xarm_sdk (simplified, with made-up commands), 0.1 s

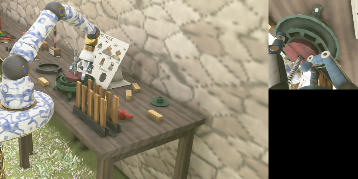R 506 227 95, -25 0 -97, 49 -86 -13, 115, tips 0 -87 144, -18 -10 96, -76 44 143. Base. Camera -350 -1331 764, 58 72 -39, 80 -60 8
arm.set_servo_cartesian([506.5, 227.0, 94.8, -172.4, 12.6, 31.1])
arm.set_gripper_position(686)
arm.move_thumb(0.0, -87.1, 144.3)
arm.move_index(-18.0, -10.3, 95.5)
arm.move_middle(-76.3, 44.2, 143.4)
base.move(0.0, 0.0, 0.0)

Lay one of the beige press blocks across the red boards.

arm.set_servo_cartesian([516.7, 226.9, 118.5, -172.4, 12.1, 31.6])
arm.move_thumb(0.0, -87.0, 143.9)
arm.move_index(-17.7, -10.0, 95.7)
arm.move_middle(-76.3, 44.0, 143.5)
base.move(0.0, -0.2, 0.0)
